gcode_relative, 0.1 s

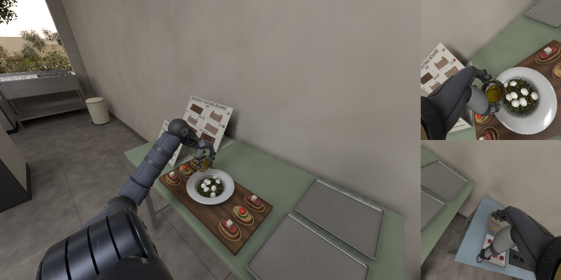R 501 -260 313, 0 0 -100, 100 0 0, 96, tips 15 -12 123, 21 106 124, 4 106 125, -13 107 122, -28 104 102. L 450 530 169, 0 0 -100, -100 -10 0, 51, tips 15 -13 124, 24 -79 125, 6 -79 125, -10 -43 56, -22 -41 51. Base. Camera 108 70 619, 54 67 -51, 78 -63 0

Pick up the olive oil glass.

T2 G91 G1 X-0.2 Y-0.5 Z0.5 A3.5 B0.5 C0.1 S35.8
